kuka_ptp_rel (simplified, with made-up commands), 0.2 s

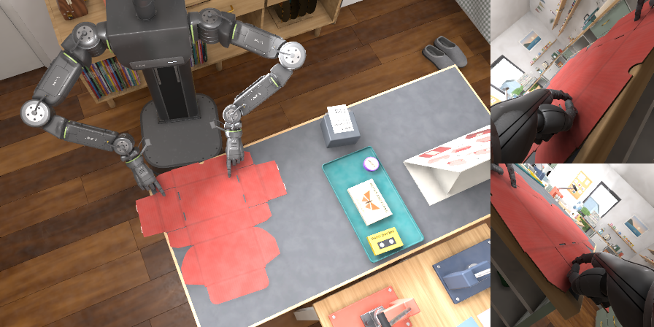R joints 74 45 -100 114 19 -48 72, 532 -80 -7, 25 9 -96, 86 43 27, 0, tips 27 66 79, 25 95 101, 4 34 54, -8 32 50, -19 31 46. L joints 88 65 -121 127 8 -55 93, 486 224 -8, 27 0 -96, -96 11 -26, 0, tips 28 -66 79, 25 -96 101, 5 -34 54, -9 -32 49, -19 -31 46. Torso joints 690. Base. Camera 1043 146 1440, -35 8 -93, 16 99 3

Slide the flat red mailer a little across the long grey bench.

R: PTP_REL {A1 -0.53, A2 1.08, A3 0.17, A4 1.64, A5 -0.73, A6 -0.63, A7 0.21}
R: SET_index({index_x -0.5, index_y -1.3, index_z 0.2})
L: PTP_REL {A1 -0.54, A2 0.07, A3 0.16, A4 1.05, A5 -0.56, A6 -1.08, A7 0.33}
